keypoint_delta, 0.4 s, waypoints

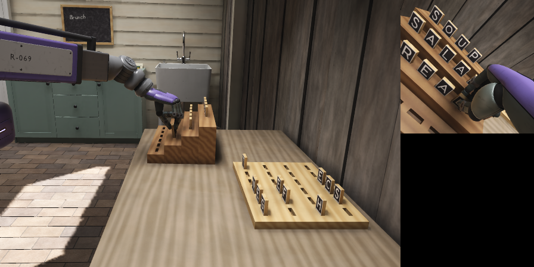R -84 283 1031, 20 98 -4, 97 -20 13, 3, tips 16 40 122, 22 60 122, 3 57 124, -9 31 78, -18 32 70. Base. Camera 382, 1 29 96, 100 -3 0

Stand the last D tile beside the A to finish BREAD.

R514504489484502515476506513t500511496i499496499m501494498r500500499l500500501 B500500500
